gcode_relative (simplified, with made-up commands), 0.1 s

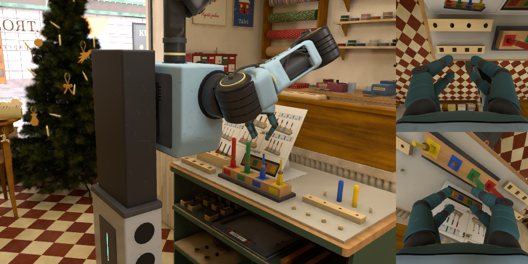R 432 13 194, 0 1 -100, -53 85 0, 32, tips 18 -24 131, 19 24 131, -19 23 131, -19 -23 131. L 371 282 194, 0 -1 -100, 0 -100 1, 30, tips 18 23 131, 19 -23 131, -19 -23 131, -19 23 131. Base. Camera -482 -801 481, 59 77 -23, 79 -61 1

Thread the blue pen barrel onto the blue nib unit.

T1 G91 G1 X6.6 Y-20.1 Z-0.2 A0.0 B-0.1 C11.0 S32.1
T2 G91 G1 X0.0 Y0.0 Z0.0 A0.0 B0.0 C0.0 S30.0
